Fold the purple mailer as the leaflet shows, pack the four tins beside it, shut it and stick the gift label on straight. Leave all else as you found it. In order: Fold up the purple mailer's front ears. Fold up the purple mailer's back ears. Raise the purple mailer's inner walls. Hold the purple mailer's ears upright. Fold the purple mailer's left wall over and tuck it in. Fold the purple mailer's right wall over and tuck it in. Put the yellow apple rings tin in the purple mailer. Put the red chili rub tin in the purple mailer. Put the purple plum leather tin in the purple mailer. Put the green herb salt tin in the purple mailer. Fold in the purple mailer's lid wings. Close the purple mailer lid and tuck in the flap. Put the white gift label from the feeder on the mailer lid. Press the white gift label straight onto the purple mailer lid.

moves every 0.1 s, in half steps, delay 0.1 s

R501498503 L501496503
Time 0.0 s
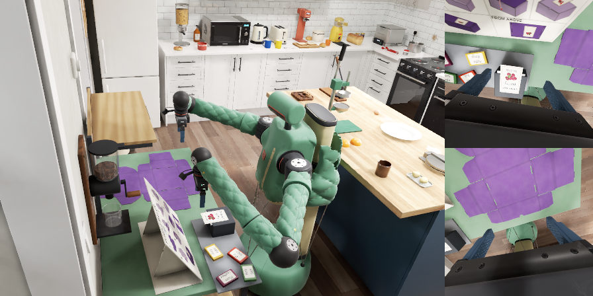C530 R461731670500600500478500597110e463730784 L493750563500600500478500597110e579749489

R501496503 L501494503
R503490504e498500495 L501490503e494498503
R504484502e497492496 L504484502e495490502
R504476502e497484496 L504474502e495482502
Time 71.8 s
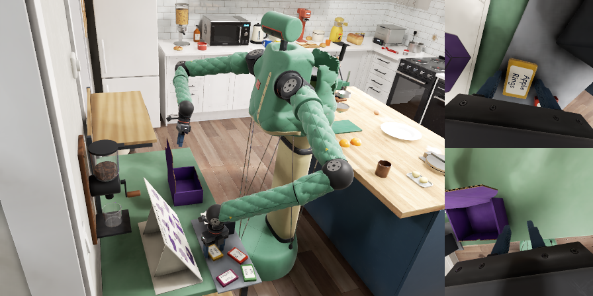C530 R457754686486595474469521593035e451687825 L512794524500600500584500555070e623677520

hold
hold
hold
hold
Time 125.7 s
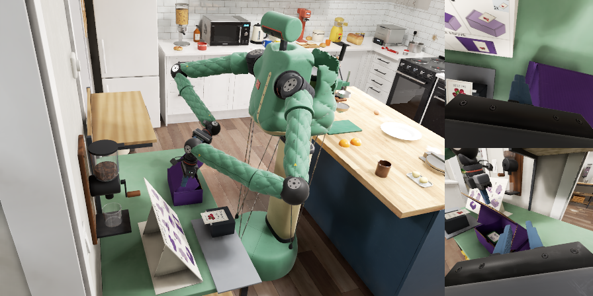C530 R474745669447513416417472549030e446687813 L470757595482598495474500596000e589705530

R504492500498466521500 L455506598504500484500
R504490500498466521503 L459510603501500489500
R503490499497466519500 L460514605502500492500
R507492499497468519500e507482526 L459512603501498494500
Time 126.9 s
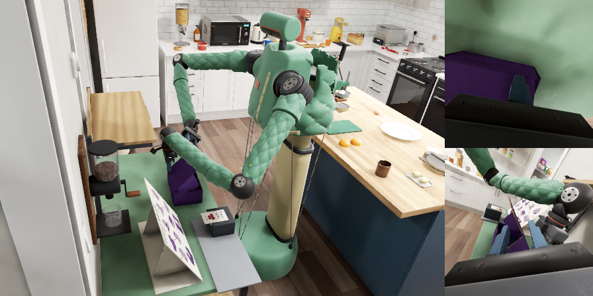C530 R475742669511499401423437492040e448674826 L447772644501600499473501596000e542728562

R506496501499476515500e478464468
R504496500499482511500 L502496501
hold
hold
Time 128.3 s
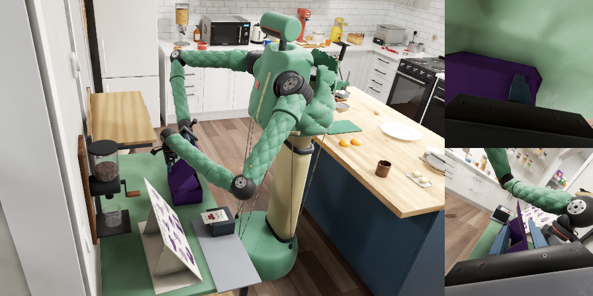C530 R476742669527500404432429481040e445667822 L448772644500600499473501596000e543729562

R508496477500500500489
R511498463
R513498455502498501496
R511498458
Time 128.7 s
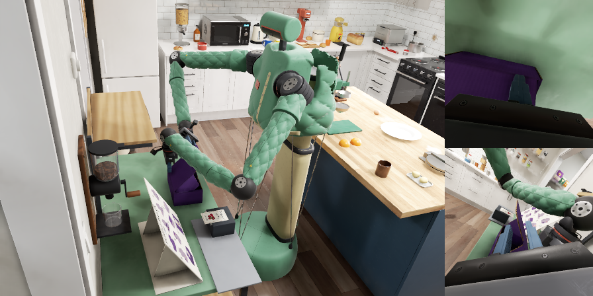C530 R477741663527500404432429481025e444669818 L448772644500600499473501596000e543729562

R508496468
R507498483
hold
hold
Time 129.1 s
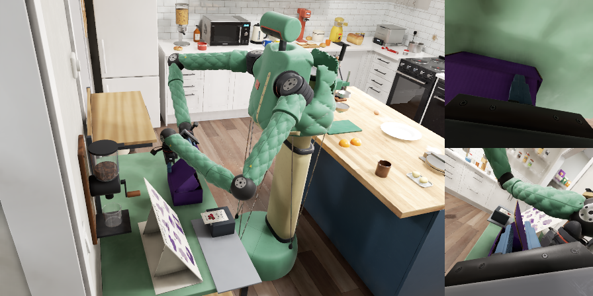C530 R479741658528501404432429480025e442671813 L448772644500600499473501596000e543729562

R502498501500500500475
hold
R503498499
hold
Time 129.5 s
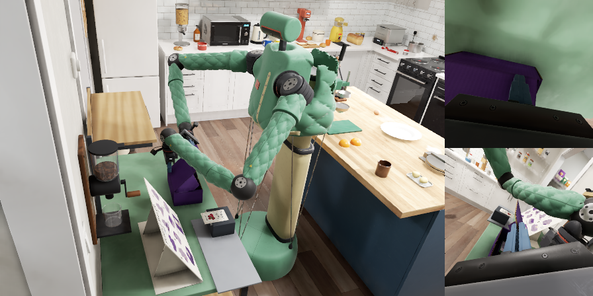C530 R479741658528500404432429480002e442671813 L448772644500600499473501596000e543729562

hold
hold
R504500500498500508500
R508502502496500516500
R511508501494500524500
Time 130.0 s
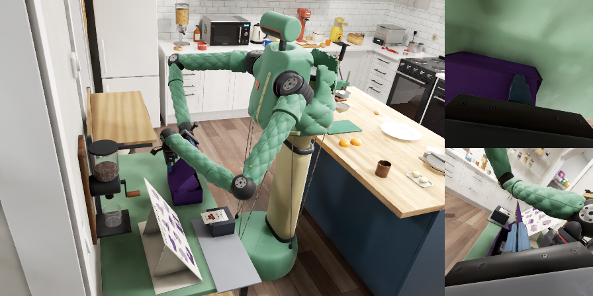C530 R479742658527500404435427481002e442671813 L448772644500600499473501596000e543729562

R512512502492500532500
R514514503489500537500
R514514503489500537500
R512514502488500539500
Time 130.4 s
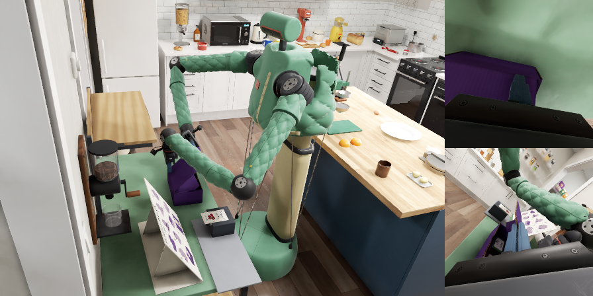C530 R481745659527500404452413486002e444676815 L448772644500600499473501596000e543729562

R511516501489500542500
R508516502490502540500
R508516502490502540500
R506516501488500539500e513536505
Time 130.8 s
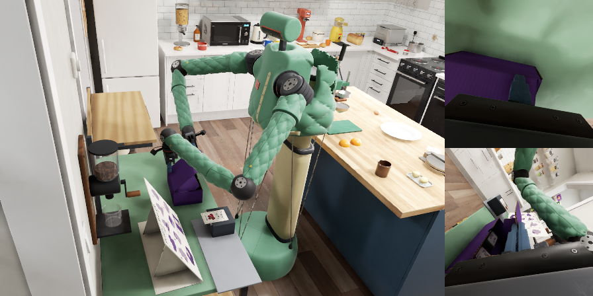C530 R482748659527500404477403493002e447683818 L448772644500600499473501596000e543729562

R506516501488500539500e511532501
R504518500490500540500e509528500
R503516499490500540500e507522499
R501516498490500540500
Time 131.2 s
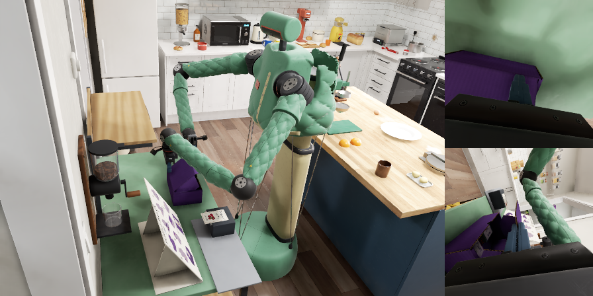C530 R483752659528500404504400501002e449689820 L448772644500600499473501596000e543729562

R501514498488502539500
R499514497488502539500 L503498499
R496514498490500540500
R495512497490500540500
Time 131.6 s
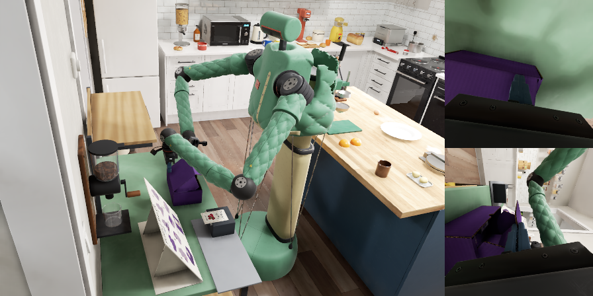C530 R483756659527500404531405509002e452695821 L448772644500600499473501596000e543728562

R496512498489500537500
R496512498488500539500
R493512496490502540500
R490512497490502540500
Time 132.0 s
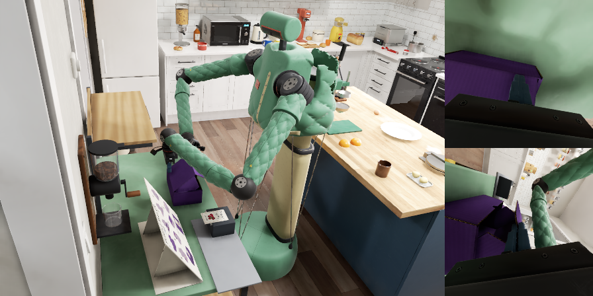C530 R481759659528500404555418516002e454698822 L448772644500600499473501596000e543728562

R492510498489500537500
R495506497491500529500
R496504498494500520500
R501500498500500504500
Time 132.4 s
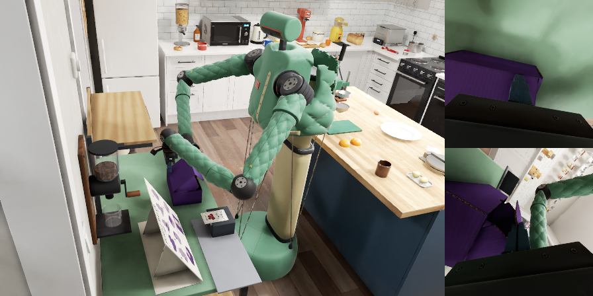C530 R479761658527500404572434521002e456702822 L448772644500600499473501596000e543728562

R504496500502500492500
R511490501507500479500
R512486502509500471500e492490494
R512484502509500466500e490486493
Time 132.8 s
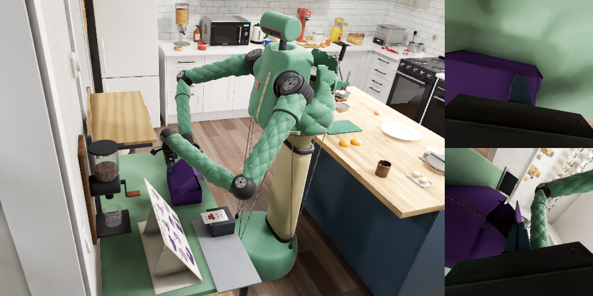C530 R480760658527500404565427518002e455701822 L448772644500600499473501596000e543728562

R512484502510500464500
R511482501510500464500
R511484501510500464500
R511484501510500464500
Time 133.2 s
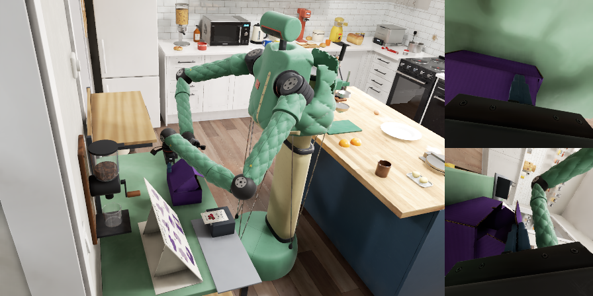C530 R482757659527500404545411513002e454698822 L448772644500600499473501596000e543728562

R509484500511500467500
R507486499507500474500
R506490501505498482528
R504492500
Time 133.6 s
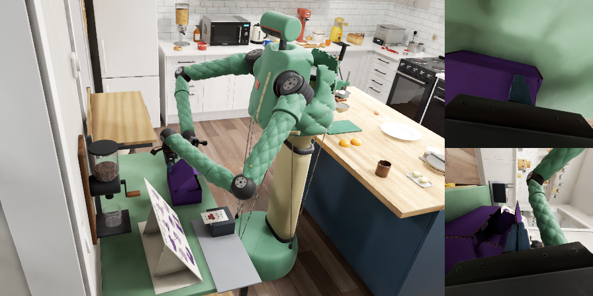C530 R483755659527500404524403507002e452694822 L448772644500600499473501596000e543728562

hold
R503498499500500500500
R502498501
R499496515501500498500
